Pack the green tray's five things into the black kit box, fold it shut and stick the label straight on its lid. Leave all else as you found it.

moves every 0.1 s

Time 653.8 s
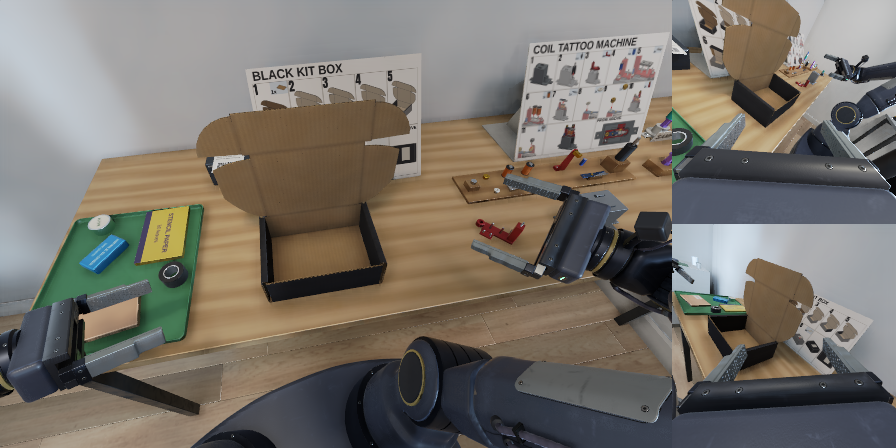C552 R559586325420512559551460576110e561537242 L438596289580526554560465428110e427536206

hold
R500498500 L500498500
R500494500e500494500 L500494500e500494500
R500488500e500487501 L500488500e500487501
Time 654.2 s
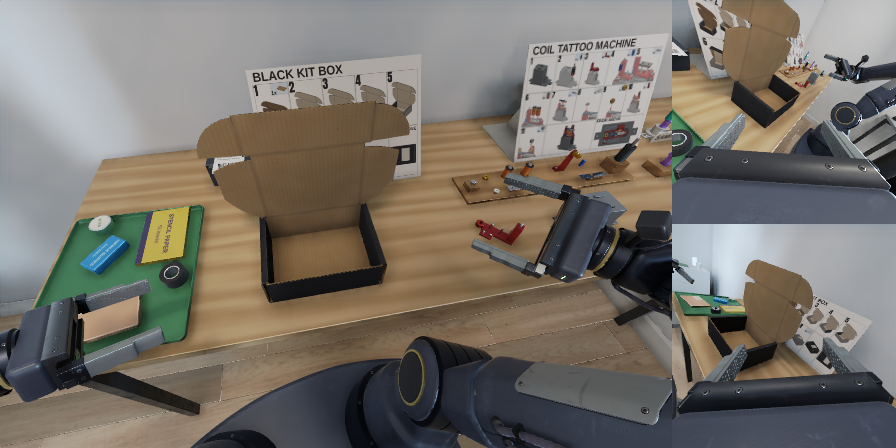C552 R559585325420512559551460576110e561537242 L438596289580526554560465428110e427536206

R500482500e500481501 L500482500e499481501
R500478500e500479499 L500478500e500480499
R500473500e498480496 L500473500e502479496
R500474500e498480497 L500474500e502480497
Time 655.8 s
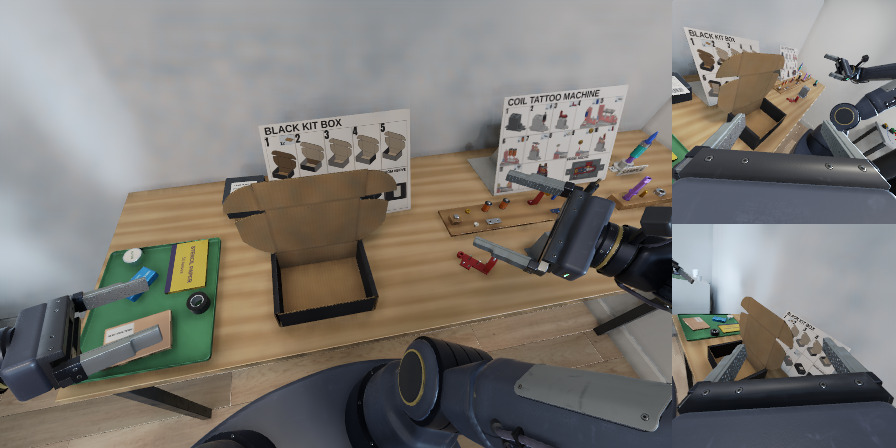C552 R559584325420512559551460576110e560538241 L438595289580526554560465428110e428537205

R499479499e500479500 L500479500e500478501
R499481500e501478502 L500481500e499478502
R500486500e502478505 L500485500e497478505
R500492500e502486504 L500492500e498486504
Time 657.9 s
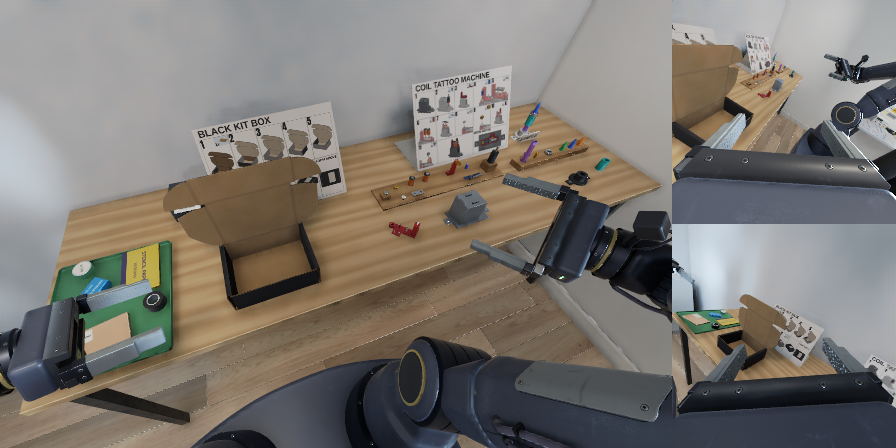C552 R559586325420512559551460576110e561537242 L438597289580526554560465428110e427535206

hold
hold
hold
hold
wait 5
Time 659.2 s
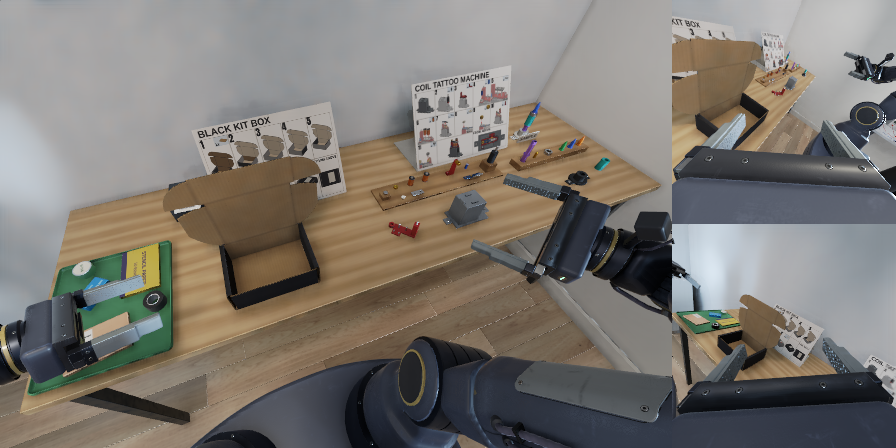C552 R559586325420512559551460576110e561537242 L430603296575530559566466433110e421534217

L463528530494485508500
L461528531494485508500
L461527532494486508500
L462526532494486507500
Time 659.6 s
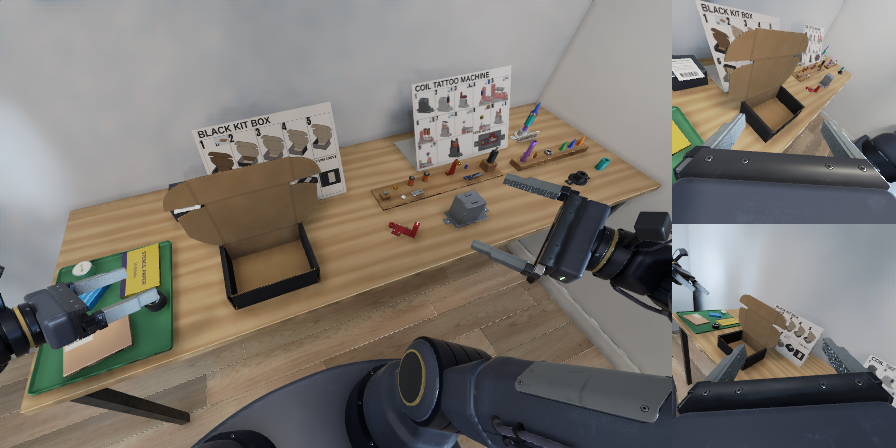C552 R559586325420512559551460576110e561537242 L412617311556544570583470453110e415535228

L462525533494486507500
L461525533494486507500
L461524533493486507500
L461523532493486507500
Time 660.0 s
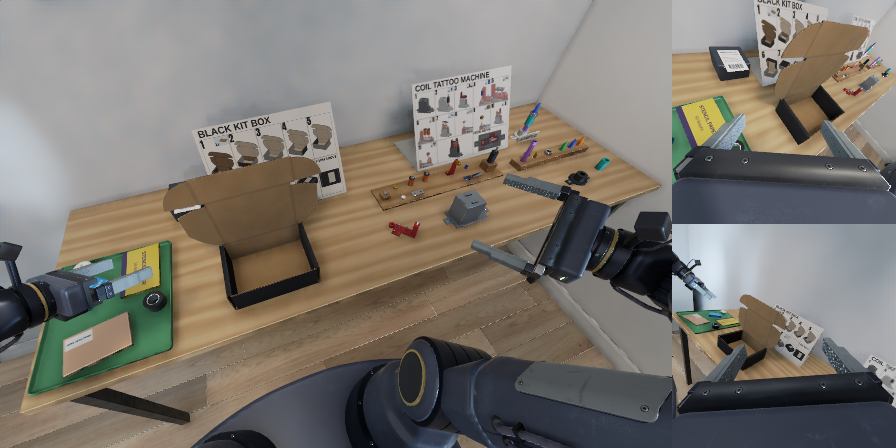C552 R559586325420512559551460576110e561537242 L396628325537556574593475473110e409538241

L461523531493485507500
L461524530493485507500
L462525530492484507500
L462526529492484506500
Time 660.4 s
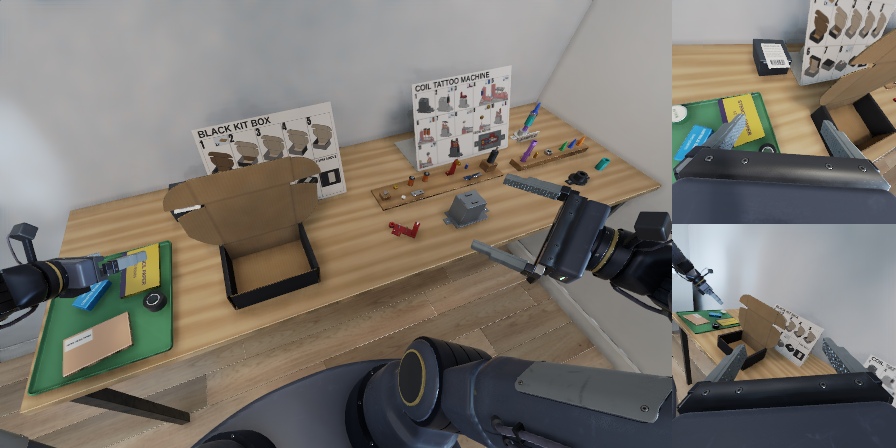C552 R559586325420512559551460576110e561537242 L380639337515567573598482495110e405542254

L464528527492484506500
L467531525492484506500
L471535522492484506500
L475539521493484506500
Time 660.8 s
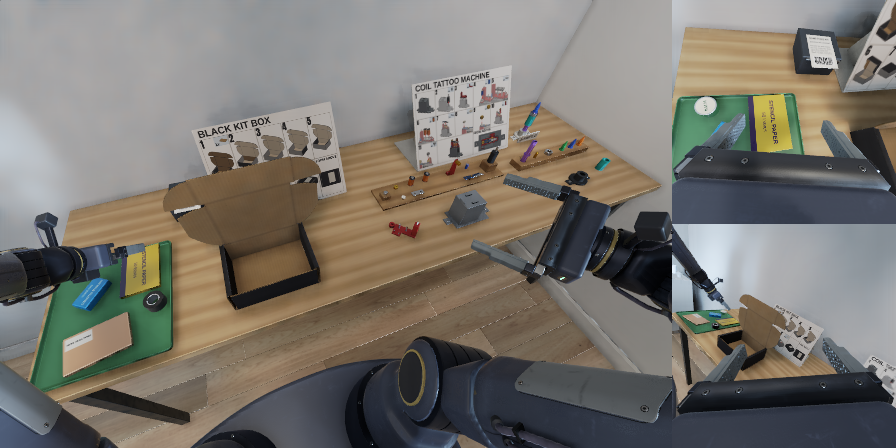C552 R559586324420512559551460576110e561537242 L365653348494576565598491519110e403550270

L480543519493485506500
L485543516494487505500
L492527510496491503500
L497509503
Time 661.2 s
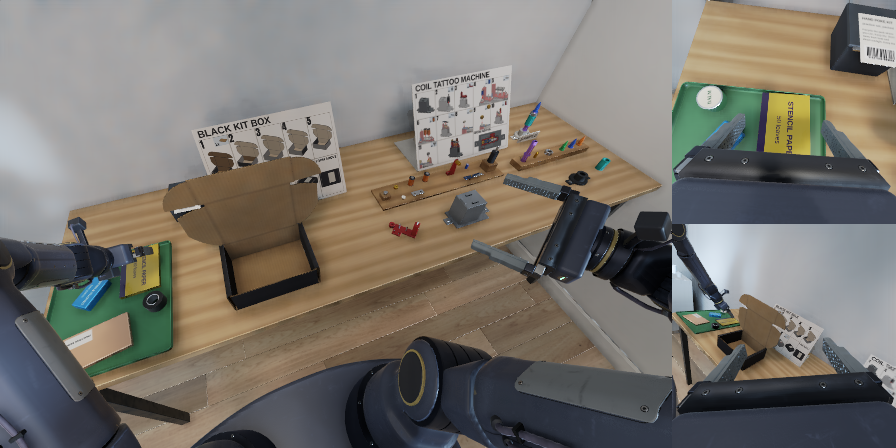C552 R559586324420512559551460576110e561537241 L359669354479580556593500536110e403561284

hold
hold
hold
hold
hold
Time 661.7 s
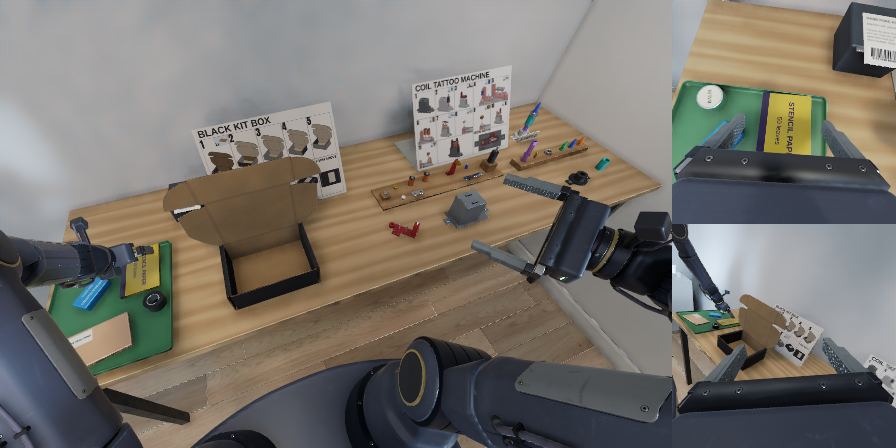C552 R559586324420512559551460576110e561537242 L359669355478580556593500537110e403561284

hold
hold
L500498499
L500498498
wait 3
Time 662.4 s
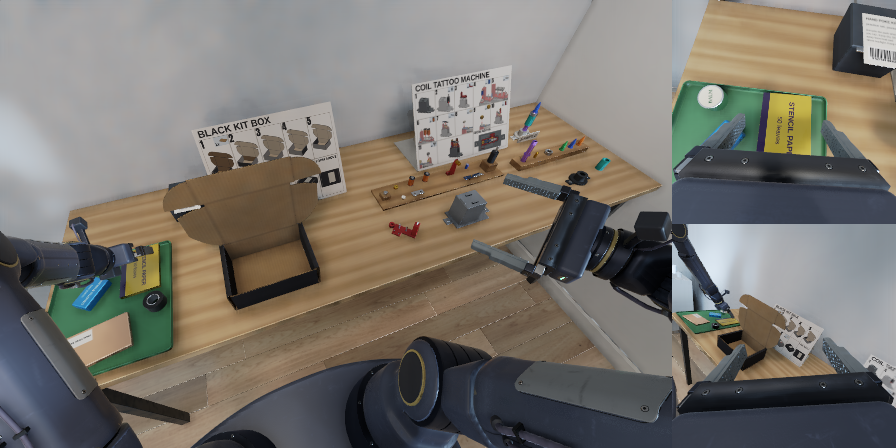C552 R559586324420512559551460576110e561537242 L359669355478580556593500537110e403561284

L500510504
L500521509
L500526510
L499524509e486521506
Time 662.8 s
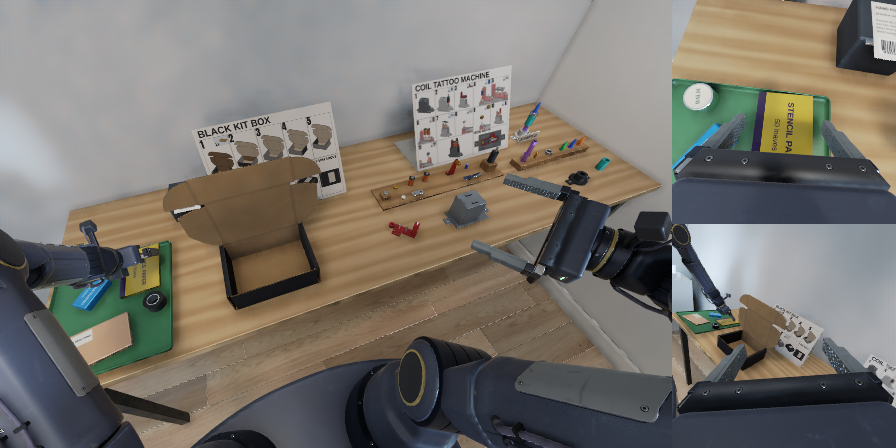C552 R559586324420512559551460576110e561537241 L359676358478580555593500537110e399567286

L499520506e486518503
L500516503e485515498
L499507500
L500502499
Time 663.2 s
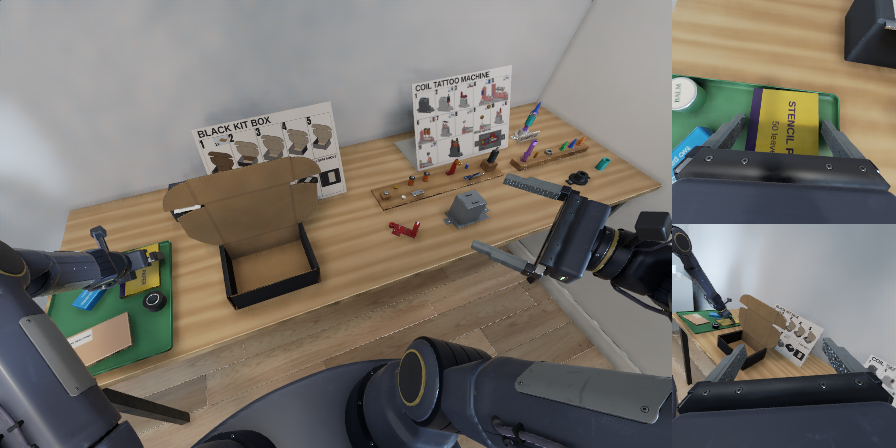C552 R559586324420512559551460576110e561537241 L358683360478580556593500537110e394573287

hold
L501499499500500500460
L500500499500500500460
L500500499500500500460
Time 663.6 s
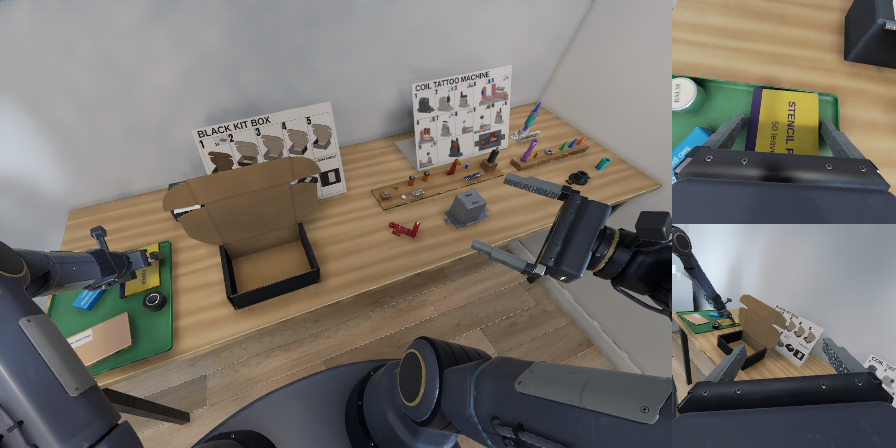C552 R559586324420512559551460576110e561537241 L358683360478580556593500537110e394573287

hold
L501499499500500500460
L500499499500500500490
L500499499500500500490
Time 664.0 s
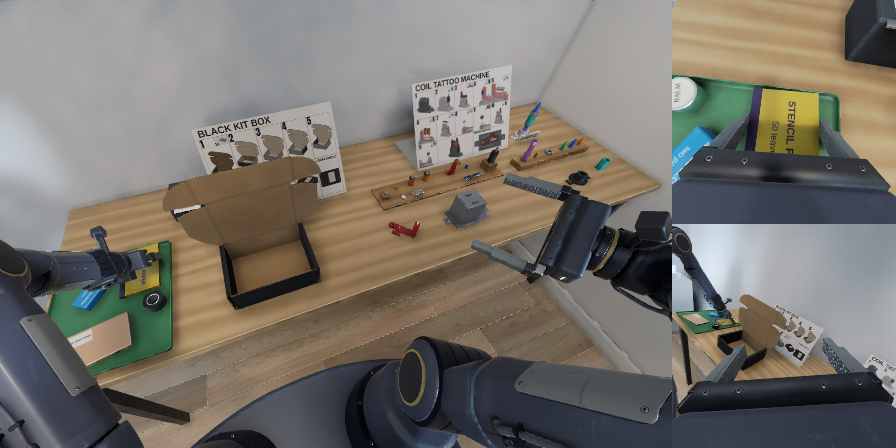C552 R559586324420512559551460576110e561537241 L358683360478580555593500537099e394573287

L501499500500500500490
hold
hold
hold
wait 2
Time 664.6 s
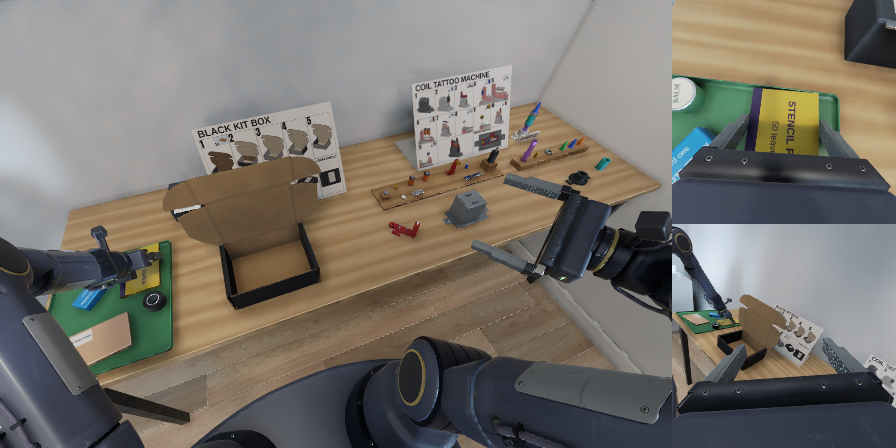C552 R559586324420512559551460576110e561537241 L358683360478580555593500537099e395573287

L500490499
L500482499
L501478499
L501480498
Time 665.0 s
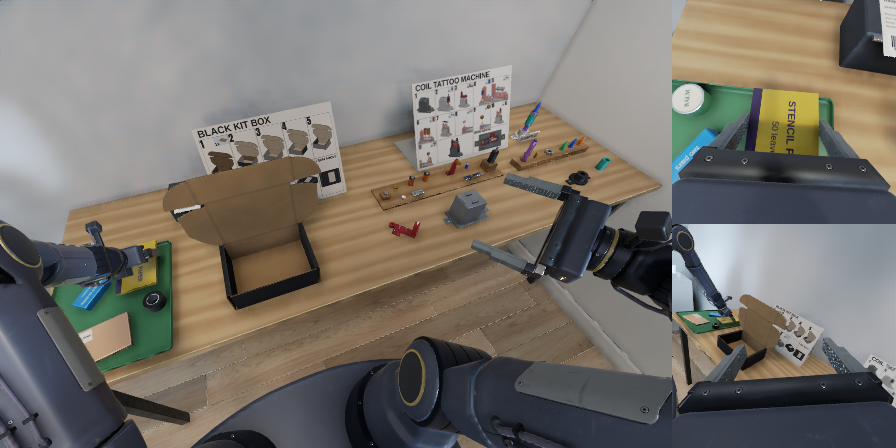C552 R559586324420512559551460576110e561537241 L358678360478580556593500537099e401569289

L500486499
L500494499
hold
hold
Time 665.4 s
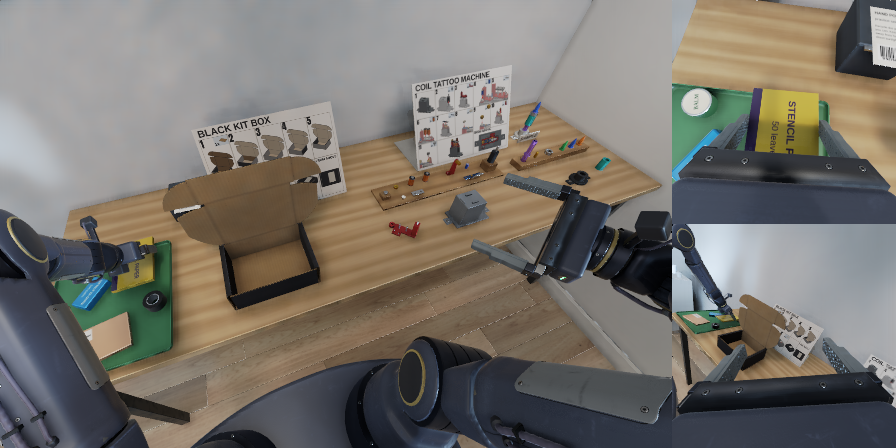C552 R559586324420512559551460576110e561537241 L358674360478580555593500537099e404566290

L506489495502508499500
L513480490502515497500
L519475482502518496500
L527476477502519496500
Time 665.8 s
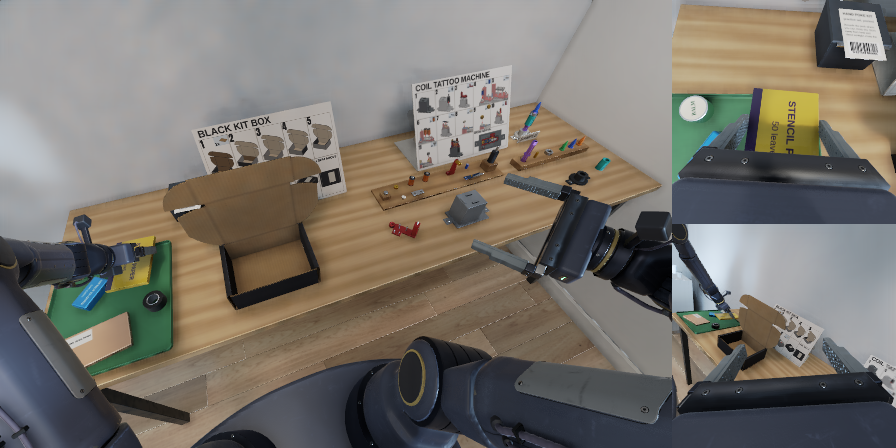C552 R559585324420512559551460576110e561537241 L363668356490580560598496521099e402561283

L531477473502519497500
L535480471501519497500
L538483471500519497500
L540487471500519498500
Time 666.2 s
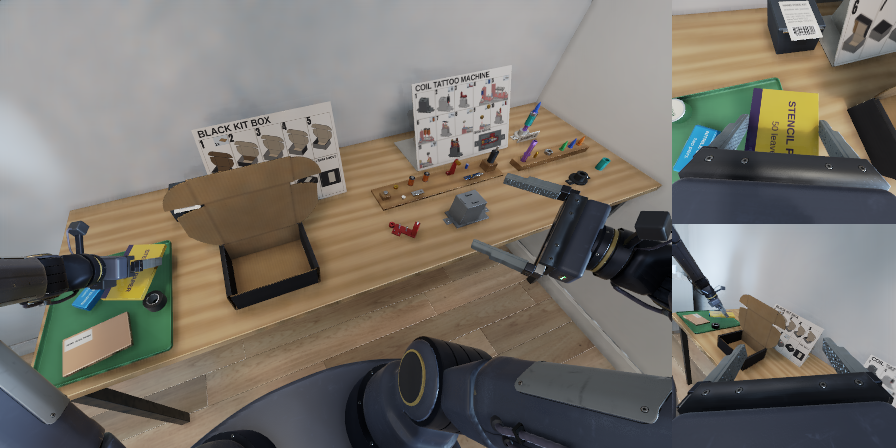C552 R559586325420512559551460576110e561537242 L377660345510578561600492494099e401552271

L543489473500519498500
L544491477500519499500
L545494483500519499500
L546496487500519499500
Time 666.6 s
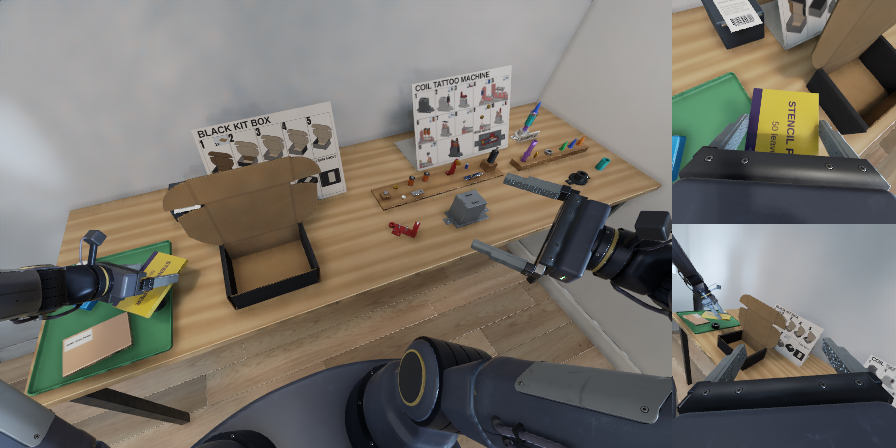C552 R559586325420512559551460576110e561537242 L395656335527578556594491467099e404547264

L547497493500519500500
L549497498500519501500
L550498504500519501500
L551498509500519501500
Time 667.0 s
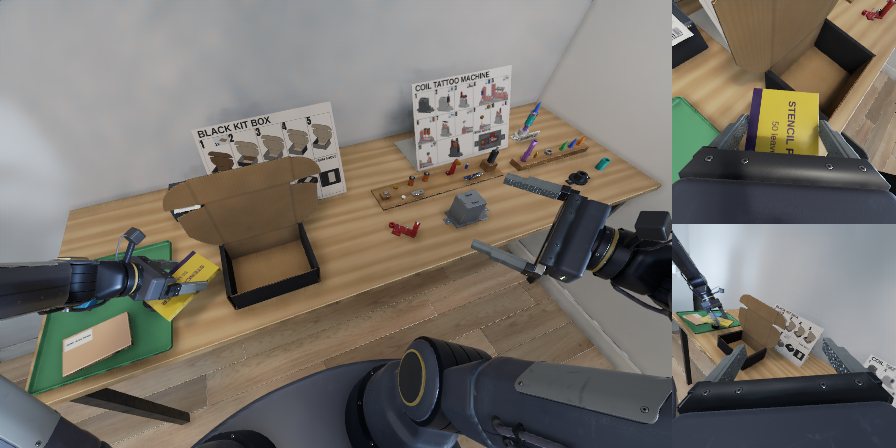C552 R559586325420512559551460576110e561537242 L416655335541578547581492442099e408545265

L551498514501519501500e517501520
L551498517501518501500e519503523
L550499521501518502500
L548499523502518502500
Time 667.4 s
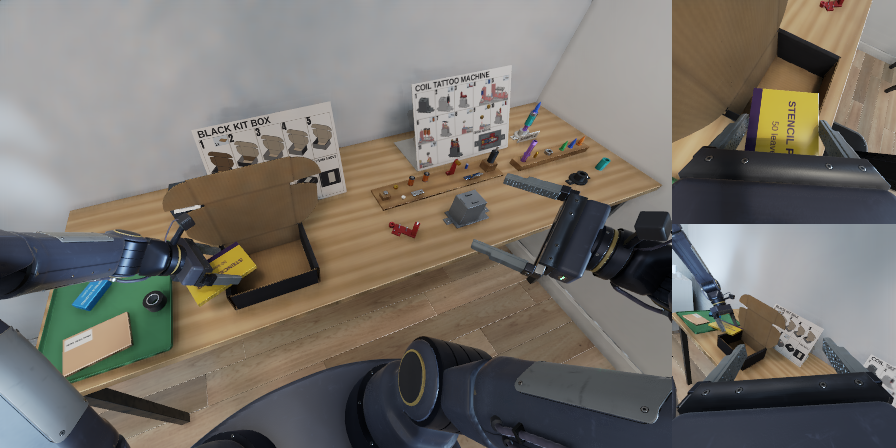C552 R559586324420512559551460576110e561537242 L437655342551579535563494423099e415546274

L546500525502518502500
L544503525503518502500
L539511524503516502500
L532517520503513502500
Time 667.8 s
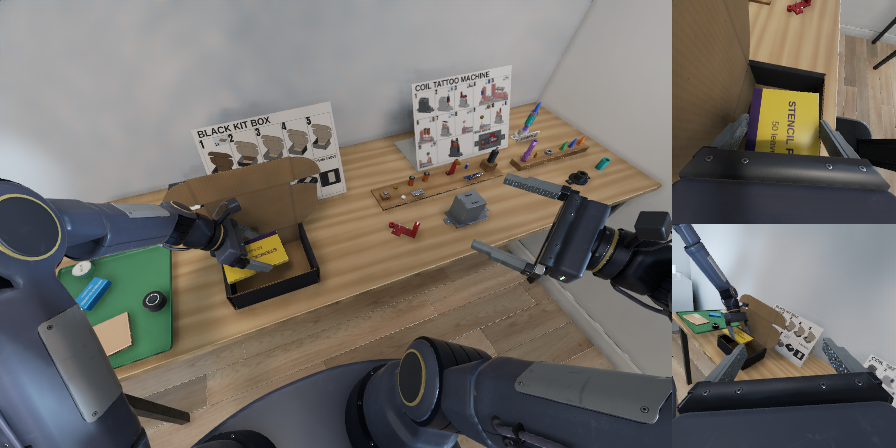C552 R559586324420512559551460576110e561537241 L455657352556580523541498409099e423552286

L518513512502507501500
L506504504501502500500
hold
hold
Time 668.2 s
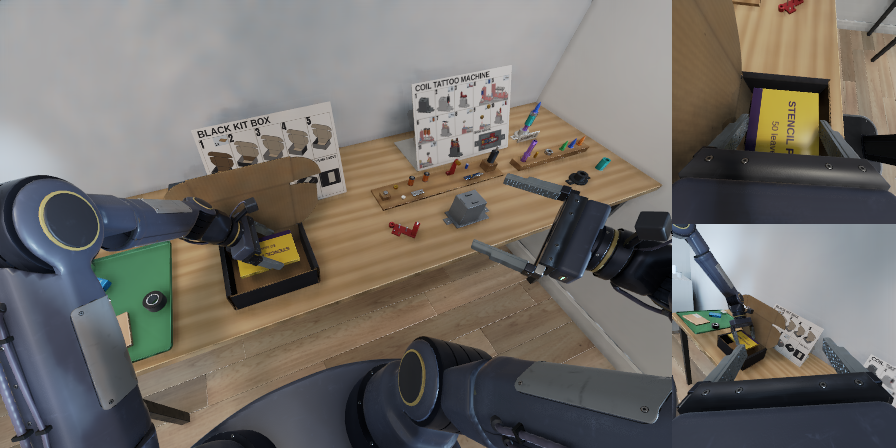C552 R559586324420512559551460576110e561537241 L460661356556580521535500406099e425556291

hold
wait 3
L499499498
hold
hold
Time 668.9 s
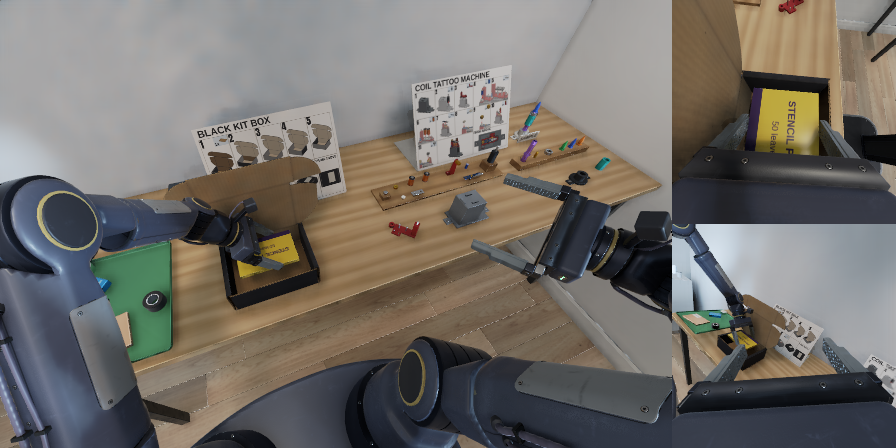C552 R559586324420512559551460576110e561537241 L460661356556580521535500406099e425556291

hold
L499512499
L499525499
L499532499
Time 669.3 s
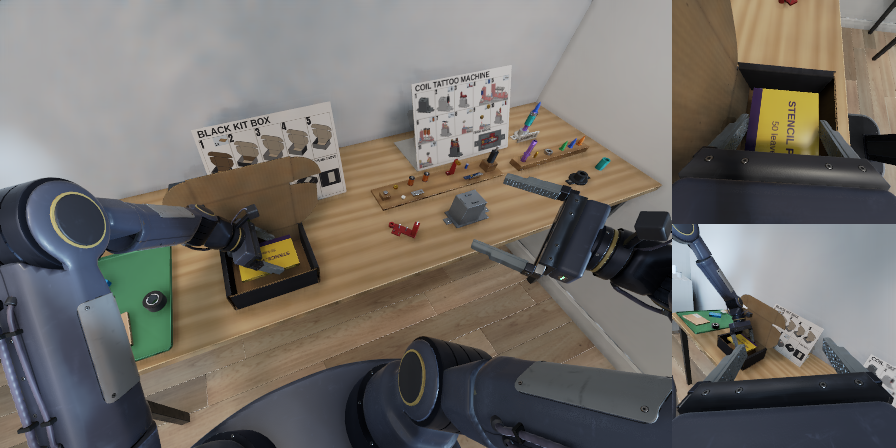C552 R559586324420512559551460576110e561537241 L460668356556580521535500406099e424559294

L499531499
L499529498
L499526498
L499520499
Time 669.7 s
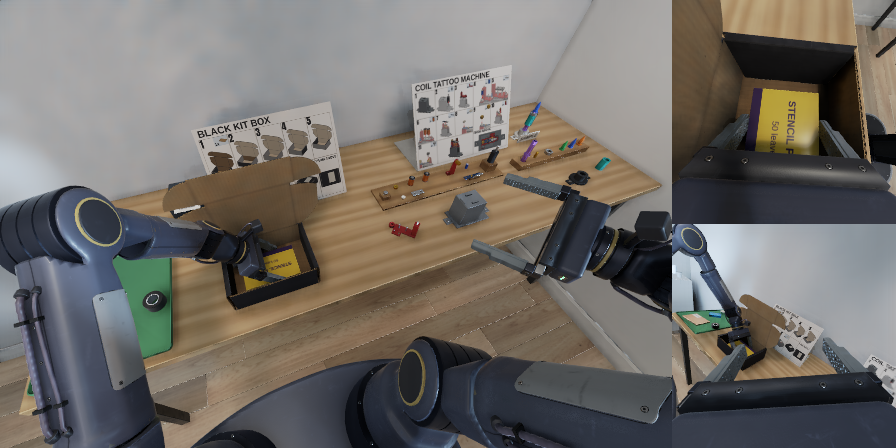C552 R559586324420512559551460576110e561537241 L460680355556580521535500406099e421568299

L500515499500500500514
hold
L500502498
hold
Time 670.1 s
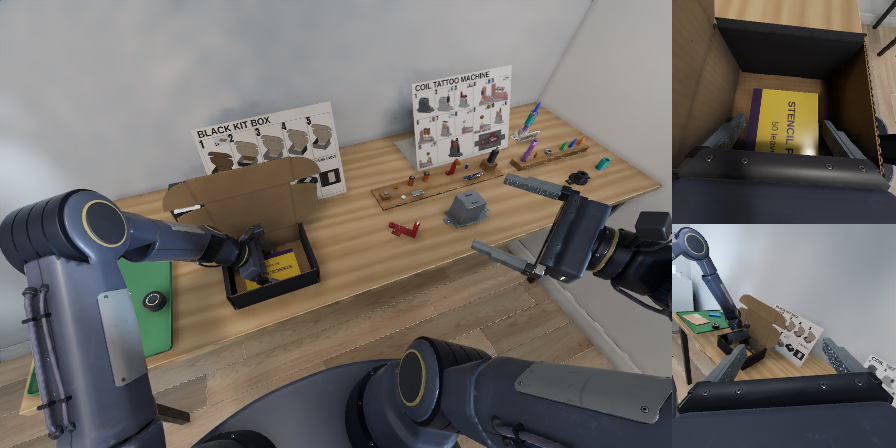C552 R559586324420512559551460576110e561537241 L460683355556580521535500406110e420571301

hold
hold
L500480500
L499462499
L494454495502501498500
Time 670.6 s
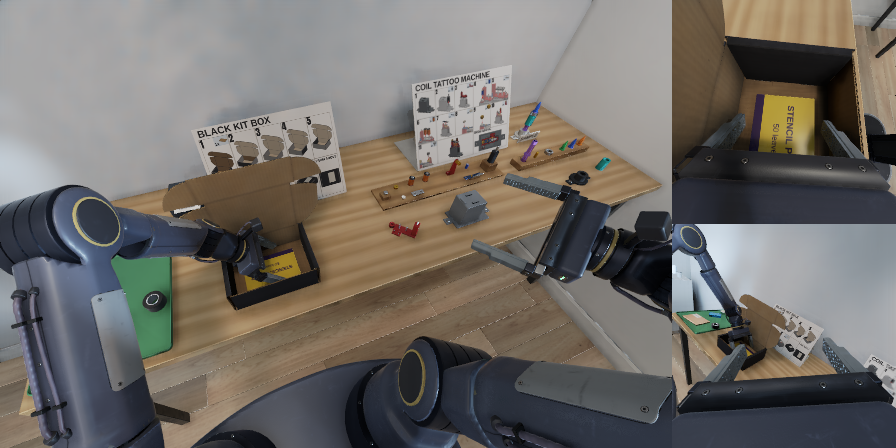C552 R559586324420512559551460576110e561537241 L460675356556580521535500406110e421565297

L487457488503502496500
L474464481504502496500
L465474474503501496500
L459484470502501496500
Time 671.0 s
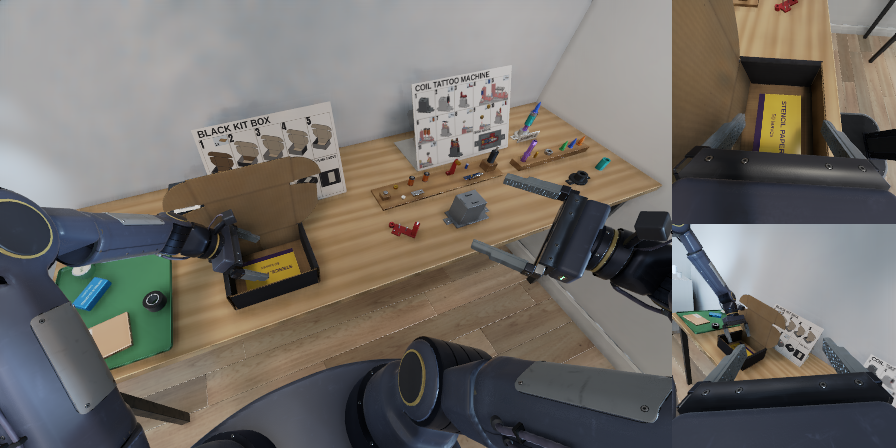C552 R559586324420512559551460576110e561537242 L450661348561576524533503406110e414555285

L457489469502500497500
L455492469
L456495470501500499500
L456497471
